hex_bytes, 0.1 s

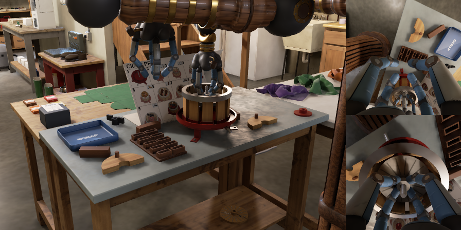R 135 439 1423, 1 100 -1, -80 1 59, 27, tips 0 -24 178, 23 0 177, 0 23 178, -24 0 178. L -63 276 1140, 0 100 0, -99 0 -16, 41, tips 0 30 179, 30 0 179, 0 -30 179, -30 0 178. Camera 605, 0 35 94, 100 1 0

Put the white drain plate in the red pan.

8017FE8D5800800800EFF800800800800800800800800800800800800800800800800800800CB6800800800800800800800800800800800800
